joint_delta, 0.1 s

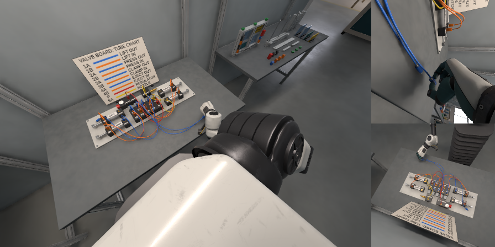R joints -39 37 111 -30 -55 36, 254 -492 41, -7 -68 -73, 99 -10 0, 3, tips 18 34 106, 18 58 108, 7 44 65, -10 42 58, -22 41 52. Torso joints 429. Base. Head -45 60. Camera 37 -52 695, 35 -35 -87, -71 -71 0

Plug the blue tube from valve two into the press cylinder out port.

R503529579528446472497t501508497i502491496m500501499r500501499l500500498
